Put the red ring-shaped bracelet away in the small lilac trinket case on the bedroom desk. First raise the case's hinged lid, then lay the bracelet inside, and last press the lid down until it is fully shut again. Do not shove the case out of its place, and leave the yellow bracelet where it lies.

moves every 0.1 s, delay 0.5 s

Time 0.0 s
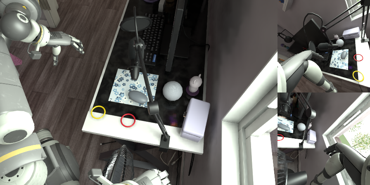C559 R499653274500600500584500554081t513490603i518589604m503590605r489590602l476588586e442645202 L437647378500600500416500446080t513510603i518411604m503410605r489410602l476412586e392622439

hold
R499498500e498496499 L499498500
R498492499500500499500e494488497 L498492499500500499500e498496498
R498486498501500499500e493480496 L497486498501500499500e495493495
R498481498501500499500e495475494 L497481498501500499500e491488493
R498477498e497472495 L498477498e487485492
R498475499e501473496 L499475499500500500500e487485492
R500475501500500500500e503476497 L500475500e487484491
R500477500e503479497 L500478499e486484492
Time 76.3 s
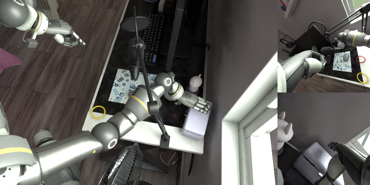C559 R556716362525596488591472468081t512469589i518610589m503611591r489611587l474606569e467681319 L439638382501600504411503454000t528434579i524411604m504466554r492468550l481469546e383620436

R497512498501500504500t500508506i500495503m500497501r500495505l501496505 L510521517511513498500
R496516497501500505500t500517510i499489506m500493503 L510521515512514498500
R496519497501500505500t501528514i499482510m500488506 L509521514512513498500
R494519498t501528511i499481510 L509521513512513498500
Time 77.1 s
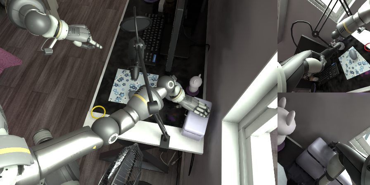C559 R556723362521597488591476467081t512476594i518611588m503613589r489610589l475602573e468676321 L450657399515593533401516499000t528434579i524411604m504466554r492468549l481469546e367634441

R488519501t500506500i500479511m500485508e496508498 L508518505513511497500
R488519501e496507499 L508518503513511497500
R490519500t500498500i500480511r501493505l501498502e496506499 L508519502513511498500
R493521499502500509500m500485508e498502499 L508518501513511498500
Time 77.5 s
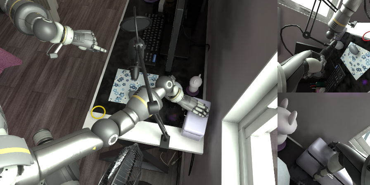C559 R555723362523597487591474467081t513506606i517611589m503613589r489610589l475602574e468678320 L453666405525585546404517521000t528434579i524411604m504466554r492468549l481469546e361640442

R495524498502500510500i500480511r501491506l501496503 L507518500513511497500
R496527496503500512500 L507519498514511497500
R497529495503500513500t500505500i500477512m501483509r501490506l500498502 L509519497514511497500
Rt501506500 L510519494514510497500
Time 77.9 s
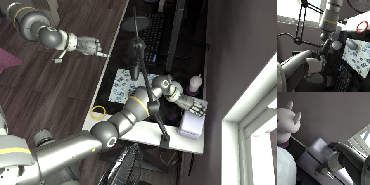C559 R552723363523596487590474466081t514515606i517610589m503613589r489610589l475602574e466681319 L457674407537574556410514541000t528434579i524411604m504466554r492468549l481469546e359644442

R497530495t501506500 L509520493514510497500e505510499
L509519491514510496500
L509518489514509496500
Ri500477512 L509520487514509496500
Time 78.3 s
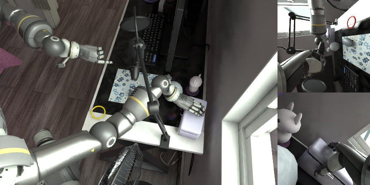C559 R552723364522597488591475467081t514512607i517611589m503613589r489610590l476598578e466680319 L459681407550559563419507558000t528434579i524411604m504466554r492468549l481469546e358648441

Rm501482509 L510520486514509495500
Rr501490507 L509520485514508495500
Rt500502499i500476512 L509520484515507495500
L509520483516506494500
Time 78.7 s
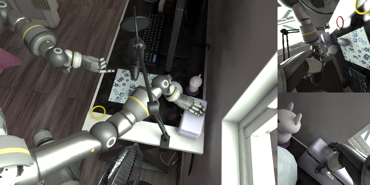C559 R552723364523597488591475467081t514517607i517610589m502613589r488610590l476597578e466681319 L462689403563542565429497571000t528434579i524411604m504466554r492468549l481469546e360654440

L510520483516505494500e515518491
Rt500501500 L510519483516505495500
L511517483516504496500
L513516484516505497500
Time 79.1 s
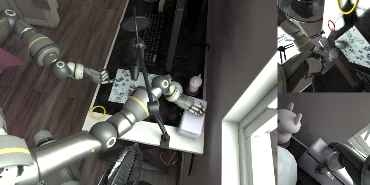C559 R552723364523597488591475467081t514517607i516610590m502613589r488610590l476597579e466681319 L465697397574522563438486578000t528434579i524411604m504466554r492468549l481469546e364662438

L516514485517505498500
L518513485517505499500
L520511486516506499500
L523509487516507499500e524500492
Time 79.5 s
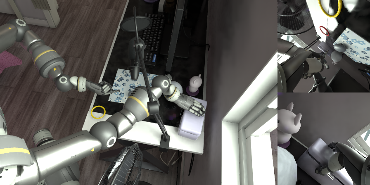C559 R552722364523597488591475467081t514517606i516610590m502612590r488610591l476597579e466680319 L468704388581500559443472577000t528434579i524411604m504466554r492468549l481469546e370670434

Rt500502500 L526508487516507499500e526498492
L528507487516507498500e526498490
L529507489515507499500
L526505492511506499500
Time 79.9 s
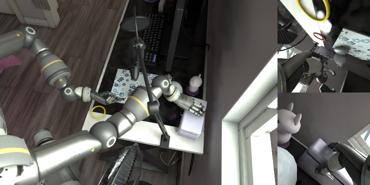C559 R552722364523597488591475467081t514517606i516610590m502612590r488610591l476597579e466680319 L474709381584482551447455572000t528434579i524411604m504466554r492468549l481469546e378676429

L520504495508504500500
L512503498
hold
L502503501500500500500
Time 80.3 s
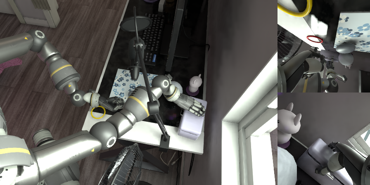C559 R552722364523597488591475467081t514517606i516610590m502612590r488610591l476597579e466680319 L483712374588468535453440564000t528434579i524411604m504466554r492468549l481469546e389676425

Rl500499501
L503503501
hold
hold
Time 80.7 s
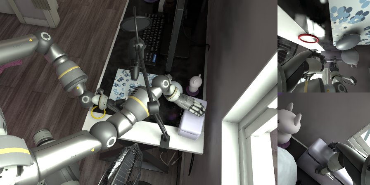C559 R552722364523597488591475467081t514517606i516610590m502612590r488610591l476597579e466680319 L491712370589463525456432558000t528434579i524411604m504466554r492468549l481469546e395675422

L504503501
L505504502
L505505502
Rm501482509
hold
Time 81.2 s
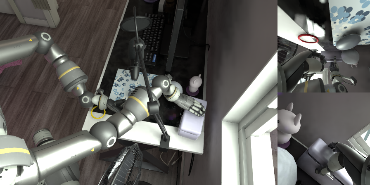C559 R552722364523597488591475467081t514517606i516610590m502612590r488610591l476596579e466680319 L491712370589462525455432558000t528434579i524411604m504466554r492468549l481469546e395675422

hold
L513503498504502500500
L524504495508503499500
Ri501476511 L534505493511504499500
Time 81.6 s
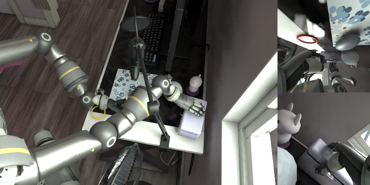C559 R552722364523597488591475467081t514517606i516610590m502612590r488610591l476596579e466680319 L492713371589462525455432558000t528434579i524411604m504466554r492468549l481469546e395675421

L540506492513505499500e529495481
L544506494513504498500e531495478
L544505495512503498500
L544505496511502498500
L543504496510502498500
